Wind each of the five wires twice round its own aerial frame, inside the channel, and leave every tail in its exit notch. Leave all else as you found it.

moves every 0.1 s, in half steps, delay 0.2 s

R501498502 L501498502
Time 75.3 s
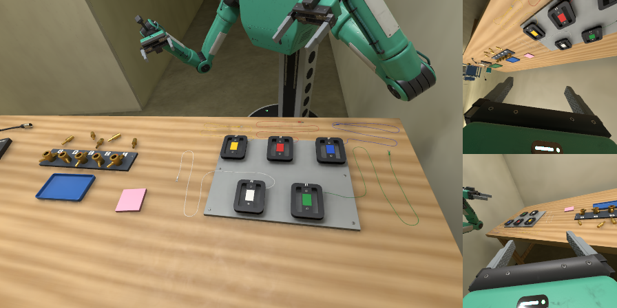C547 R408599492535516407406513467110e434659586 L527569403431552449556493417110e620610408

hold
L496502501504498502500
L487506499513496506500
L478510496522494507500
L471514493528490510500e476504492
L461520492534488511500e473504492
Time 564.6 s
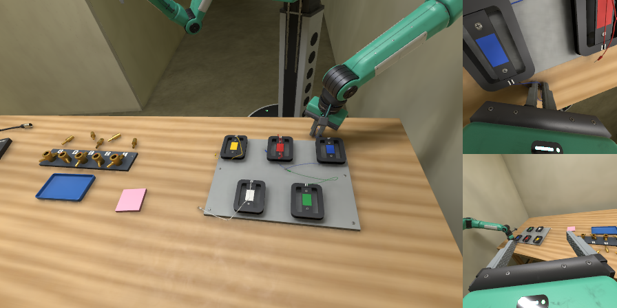C547 R408544492534516407406514468110e431603591 L550645391485598512424481563010e635545412

L489498517498528504500
L489498517498524504500
L489498517499518503500
L488498518499514503500
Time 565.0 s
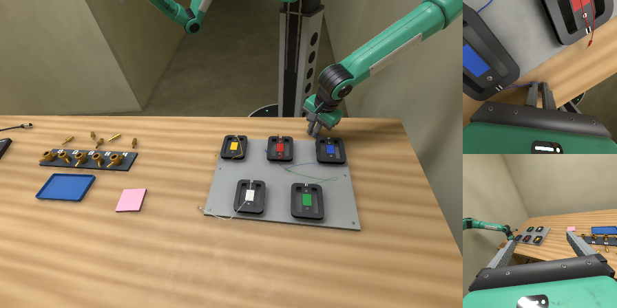C547 R408544492534516407406514468110e431603591 L548645394486598514441481578010e634546412

L488498518499512503500
L487498516501510504500
L487498516501508504500
L487498516499506503500
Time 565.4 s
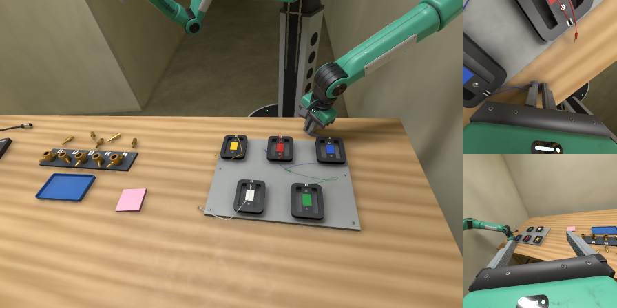C547 R408544492534516407406514468110e431603591 L546645397486598515450480584010e633547411

L487498516499504503500
L489498512
L492498510501502502500
L494498506
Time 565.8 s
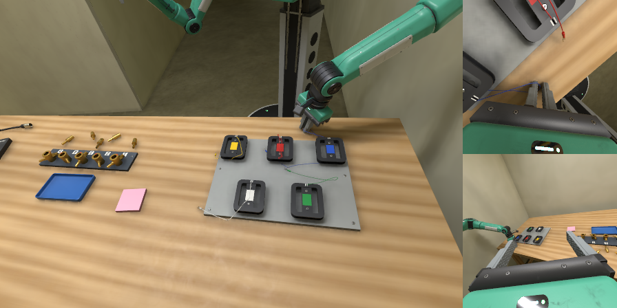C547 R408544492534516407406514468110e431603591 L543645400484598515454479586010e632548411

hold
hold
hold
hold
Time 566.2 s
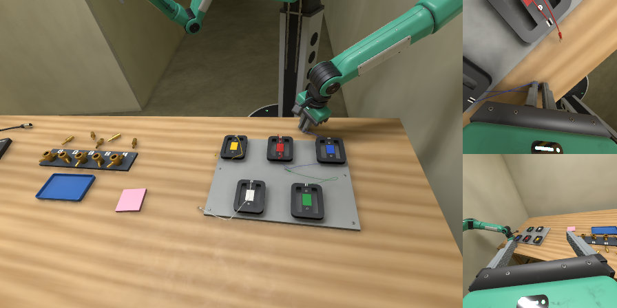C547 R408544492534516407406514468110e431603591 L542645400484597516454479586010e631549411

L498496504506498506500
L497496507513498508500e499496498
L497496507512498507500e492484491
hold
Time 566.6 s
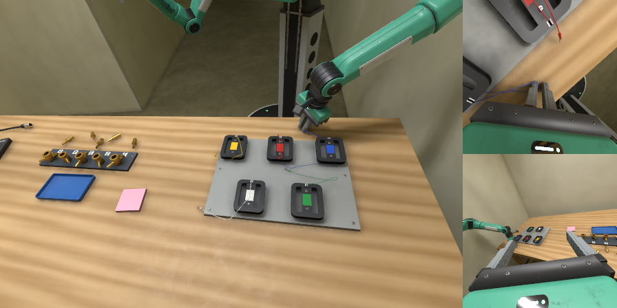C547 R408544492534516407406514468110e431603591 L542644401482597519454475585010e632549411

L496496505501498502500
hold
L499498503501500502500
hold
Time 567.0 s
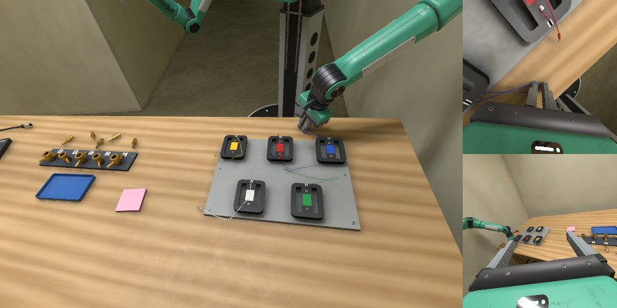C547 R408544492534516407406514468110e431603591 L542644401479595522454471584010e631546410

hold
L497498502506486501500
L495498503510472501500
L493498504510476501500
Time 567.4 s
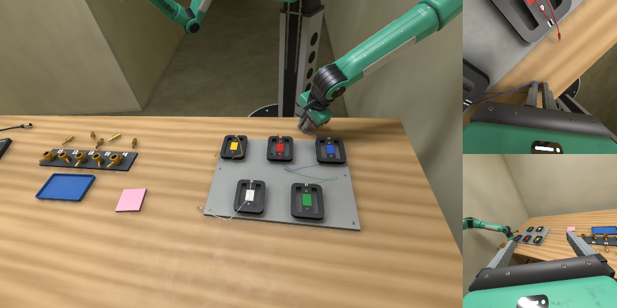C547 R408544492534516407406514468110e431603591 L542644401478595523453470583010e631546410

L492498506507484500500
L491498508506488501500
L489498509504492502500
L488498511503494501500
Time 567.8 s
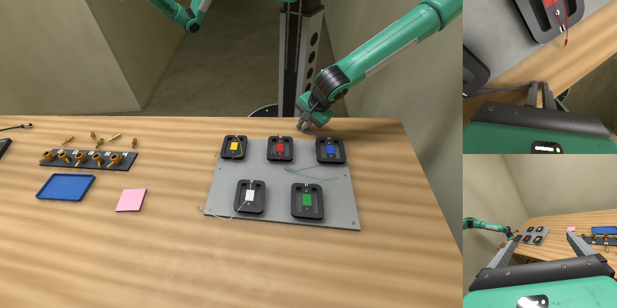C547 R408544492534516407406514468110e431603591 L541644401475594525440465572010e632546411

L487498513503494501500
L489498512
hold
hold
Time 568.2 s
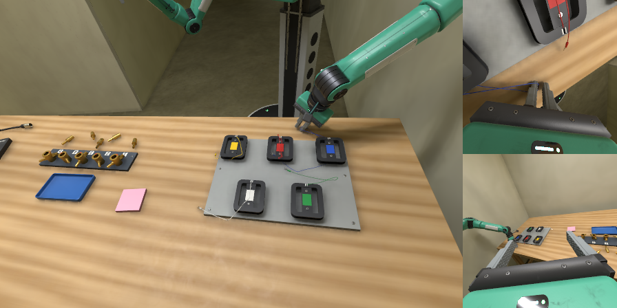C547 R408544492534516407406514468110e431603591 L540644402473593525436464567011e632547411

hold
L486498512
L481498515
L478498517501500504500
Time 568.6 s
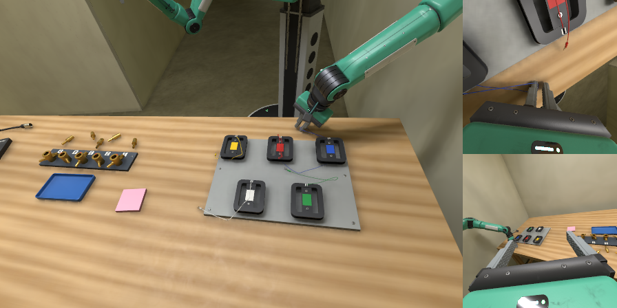C547 R408544492534516407406514468110e431603591 L539644402473593524436464567011e631547411

L474498519e486504493
L474498522
L469498526502502503507
R496500505 L467498529503502505500
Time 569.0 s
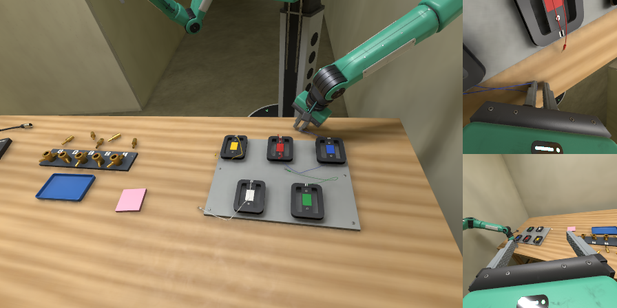C547 R408543492534516407406514468110e431603591 L538644402473594523434465567013e631546410

R497500507 L464498529
L462498530
R498500504 L463498532504502507500
L461498536
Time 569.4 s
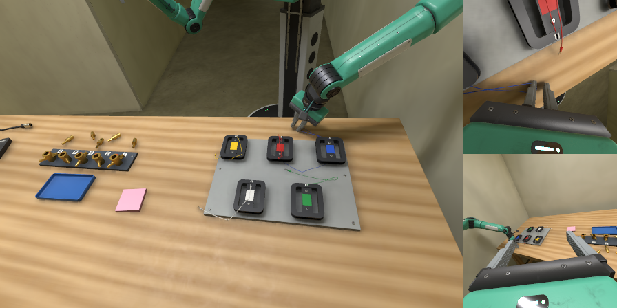C547 R408544492534516407406514468110e431603592 L536644402474594521433466566014e629547409

L461498536
L458498538506504508500
L458498535
hold
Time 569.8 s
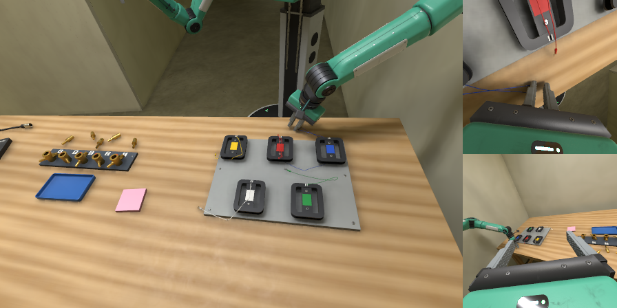C547 R408544492534516407406514468110e431603591 L534644403474594520432467566014e628548409

R497500507 L471500529
hold
hold
L478500524506502508507
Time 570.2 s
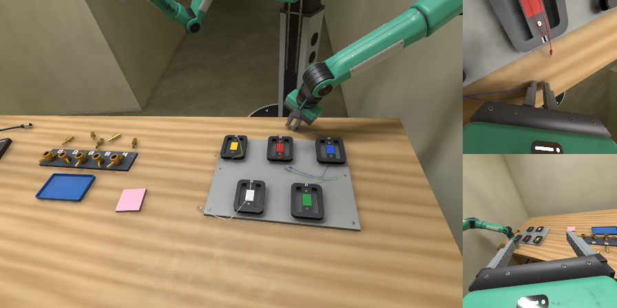C547 R408544492534516407406514468110e431603592 L532644404473594520433467566015e627549408

L483500518
L490498514
R497498507 L492498510
L496500505
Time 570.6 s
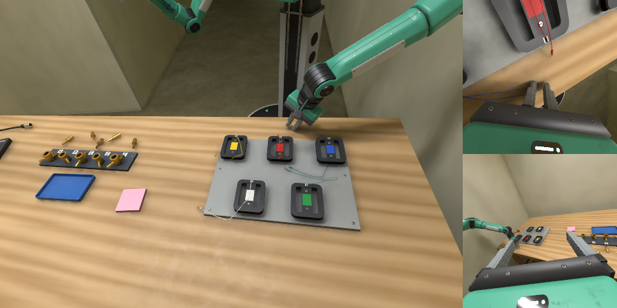C547 R408544492534516407406514468110e431603592 L533644403472594521433466566015e627548409

L499500503
L498498504
L498498504
hold
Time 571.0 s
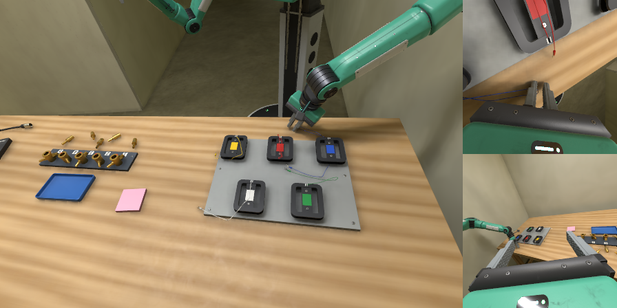C547 R408544492534516407406514468110e431603592 L533644403471593522434464566012e628548409

hold
hold
L501498502500500500510
L505498497499500498500
L508498494498500497500
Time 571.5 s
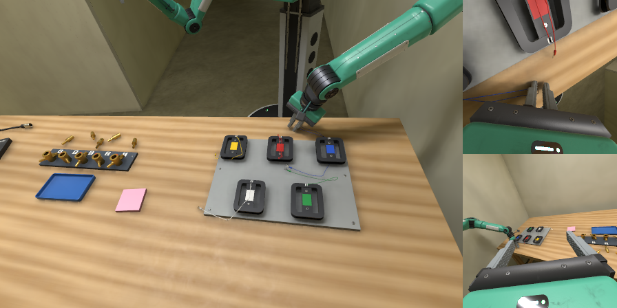C547 R408544492534516407406514468110e431603591 L533644403470593523434463566012e629548409

L512500492497500495500
L508500494
L503500498497500499492
hold
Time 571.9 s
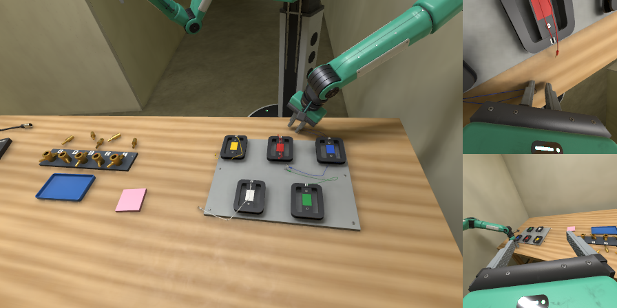C547 R407544492534516407406514468110e431603592 L535644402473594521434465566022e629548409

L501498502500500500500
L501498502
hold
hold
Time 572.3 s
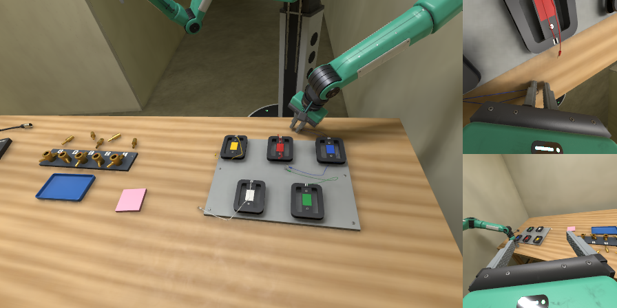C547 R408544492534516407406514468110e431603591 L535644401473594521433466566014e629547409

R501498502 L501498502500500500486
hold
hold
hold
hold
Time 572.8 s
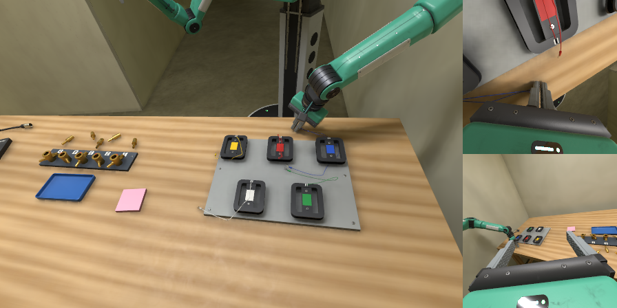C547 R408544492534516407406514468110e431603591 L535644401473594521433466566000e629547409

hold
hold
L499498503
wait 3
L499486503499494496500
L498474501500486493500
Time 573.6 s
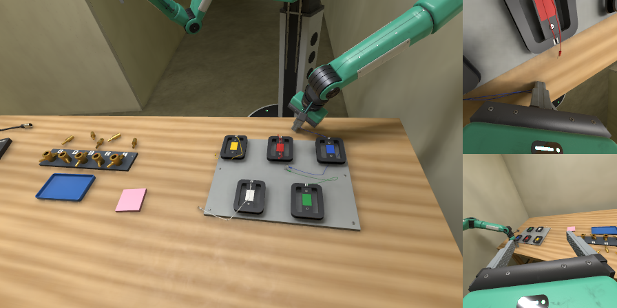C547 R408544492534516407406514468110e431603591 L535644401473594521433466566000e629547409

L498472501505468489500
L501478504511450483500
L501480502511442483500
L499482503512440485500
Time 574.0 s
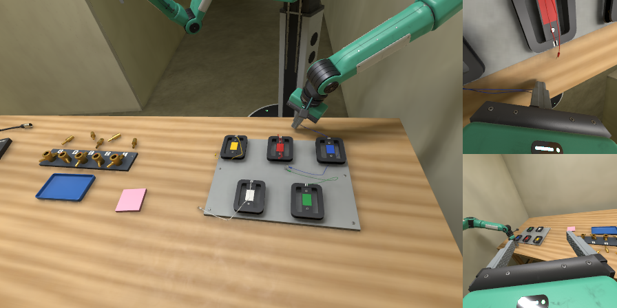C547 R408544492534516407406514468110e431603591 L535640401475595519424469556000e629546409

L499486503513440487500
L499488503513440487500
L498492504511442488500
L498496504511442488500
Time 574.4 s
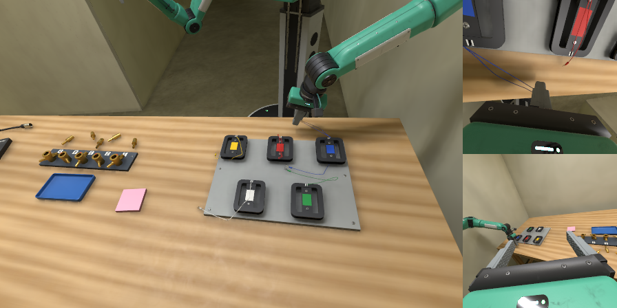C547 R408544492534516407406514468110e431603591 L535637401478596517404476514000e630545409

L497498507513440487500
L497498507511440488500e492500496
L494496506509440489500
L494496509511440488500
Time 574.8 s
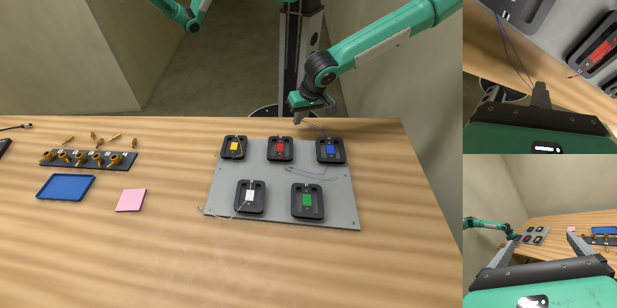C547 R408544492534516407406514468110e431603591 L536636400481597516406487468000e629546409

L493496512510440486500
L492496510507444488500
R499500506 L489496512504466495500
hold
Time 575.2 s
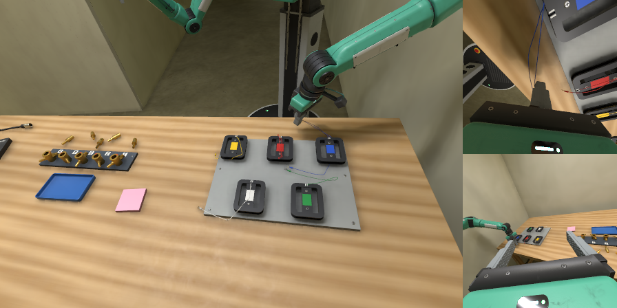C547 R408544492534516407406514468110e431603591 L537636400484598514430499429000e629546409

L488496515503498501500
hold
hold
hold
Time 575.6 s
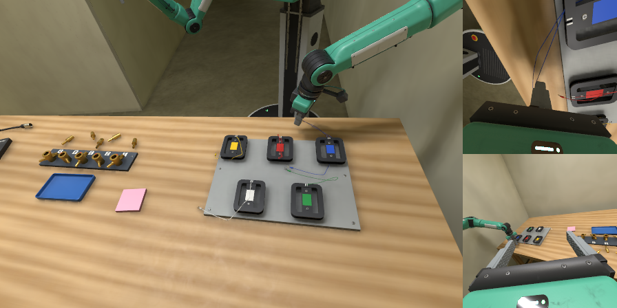C547 R408544492534516407406514468110e431603592 L537636399485598513442502418000e628546409

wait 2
L486496519
L483494521
L479494523
L478494524
L501496504500500500500
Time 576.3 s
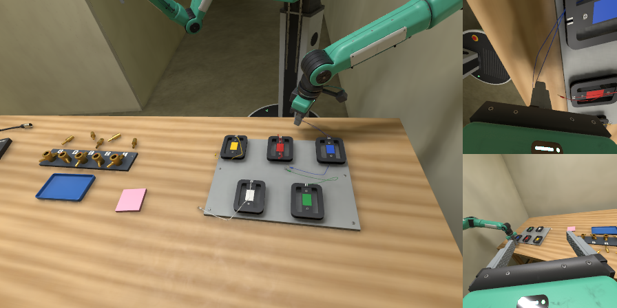C547 R408544492534516407406514468110e431603592 L537636399486598512442502418000e628546409

L501496502501500502500
L501498504502500503500
hold
R503498501 L498498504
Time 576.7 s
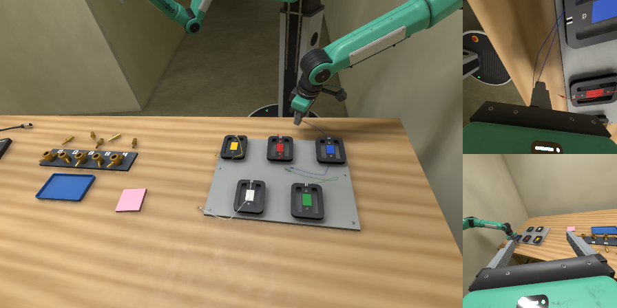C547 R407544493534516407406514468110e431603592 L536636400486598512442502419000e628546408

L498498504
L498500504
L496512501499500498500
R501498502 L493522493495500496500
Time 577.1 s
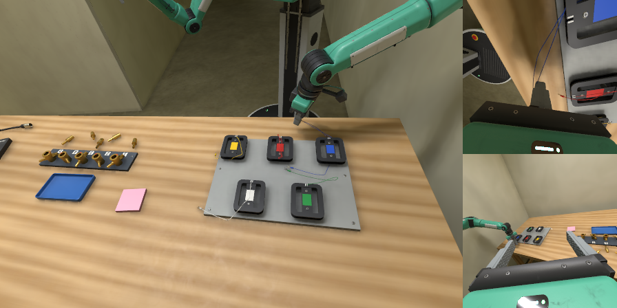C547 R408544492534516407406514468110e431603592 L536636400485598513442502418000e628546409

L493528490493500493500
L495526489493500493500
L494520492494500494500
L497514495495500496510
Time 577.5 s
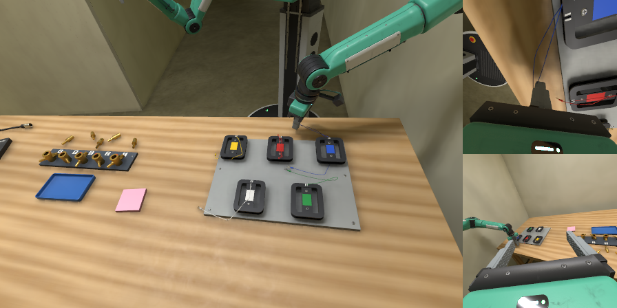C547 R408544492534516407406514468110e431603591 L535641398488599510442501418000e625549408

hold
L500498500500500500500
hold
L501498502
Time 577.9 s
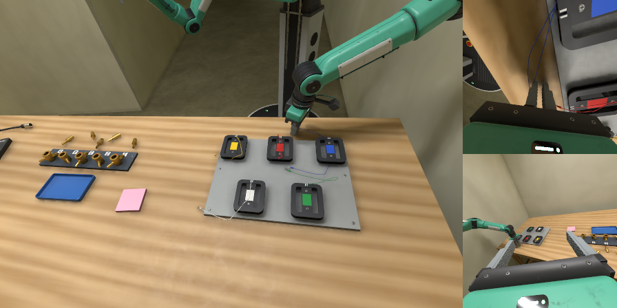C547 R408544492534516407406514468110e431603591 L534644397491599507442501418010e622551407

L506498498
L509496496
L508484497
L506474498
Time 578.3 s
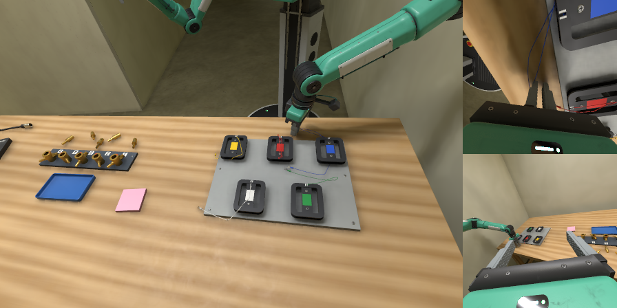C547 R408544492534516407406514468110e431603592 L535644396491599507442501418010e623551407

L506468498
L504470499
L504474499
L504480499
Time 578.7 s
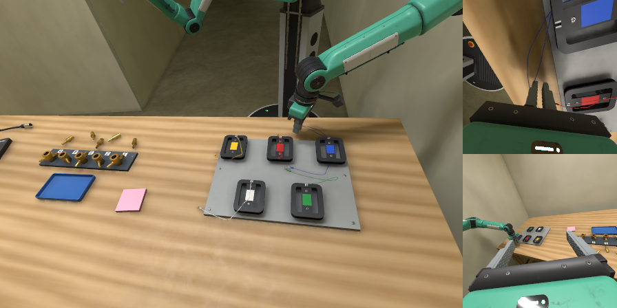C547 R408544492534516407406514468110e431603592 L536639395491599507442501418010e625549407

hold
hold
L500496500498500497503
L503488498490502485503
